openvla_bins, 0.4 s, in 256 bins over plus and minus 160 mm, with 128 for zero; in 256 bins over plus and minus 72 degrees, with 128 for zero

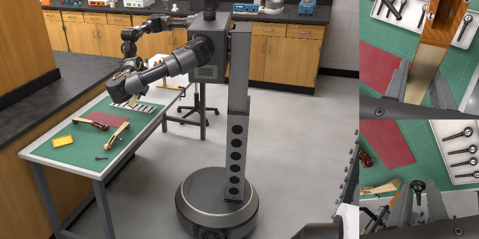R -300 -210 1921, -1 100 9, 58 -7 81, 19. L -248 -132 1834, -24 47 85, 90 43 2, 27. Base. Camera 1759, -4 -86 -51

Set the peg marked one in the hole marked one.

131 102 87 128 76 121 35 128 128 128 128 128 128 0 128 128 128
